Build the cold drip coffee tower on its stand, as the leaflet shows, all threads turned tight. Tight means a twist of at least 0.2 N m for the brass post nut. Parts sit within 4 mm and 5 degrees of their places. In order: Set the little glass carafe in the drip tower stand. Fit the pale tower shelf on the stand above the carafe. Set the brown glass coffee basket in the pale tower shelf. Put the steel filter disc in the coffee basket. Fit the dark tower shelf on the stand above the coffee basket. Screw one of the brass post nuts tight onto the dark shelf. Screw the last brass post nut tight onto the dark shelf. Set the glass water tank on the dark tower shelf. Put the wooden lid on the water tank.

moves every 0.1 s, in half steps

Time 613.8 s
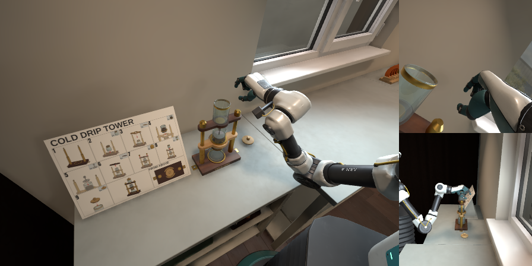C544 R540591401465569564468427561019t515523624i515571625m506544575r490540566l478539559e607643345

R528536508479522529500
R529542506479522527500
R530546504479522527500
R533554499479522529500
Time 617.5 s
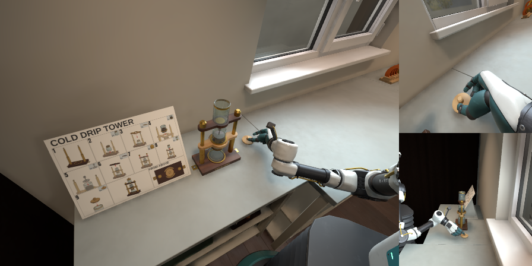C544 R567656405440563549564500577017t515524624i515570625m506543574r490540566l478539559e651644332

R479522515t500505500i500495500
R488514508t500505500i500495500
Ri500495500
R499498498t500504500i501494500
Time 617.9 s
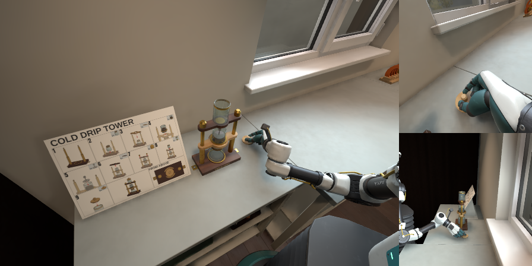C544 R565660407440563549564500577008t515531624i515564626m506543574r490540566l478539559e647647330

R499496498t500504500i501494500
Rt500502499i500497499
Rt500506498i500494498m500500498r500500499l501500499
Rt501511496i501490496m500500497r500500497l501500497
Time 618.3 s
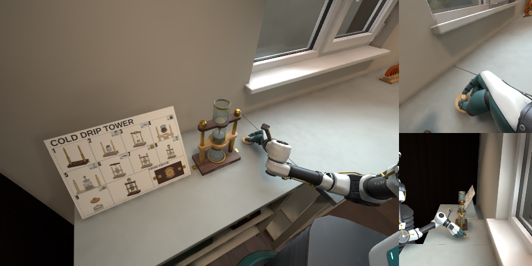C544 R564660407440563549564500577005t515532624i515561626m506544574r490540566l479539559e647647330

Rt501512496i502490496m500500497
Rt501512497i502489497m500500497r500500497l501500497
Ri502489497m500500497r500500497
Rm500500497r500500497l500500498
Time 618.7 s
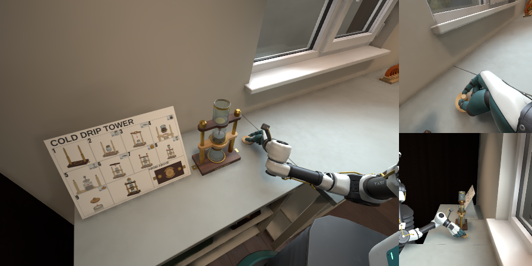C544 R564660407440563549564500577004t515533624i516560626m506544570r490540562l479539555e647647330

Rm500500497r500500497l500500498
hold
Rm500500497r500501497l500501498
hold
Rm500500497
Rm500500497r499501499l500501499
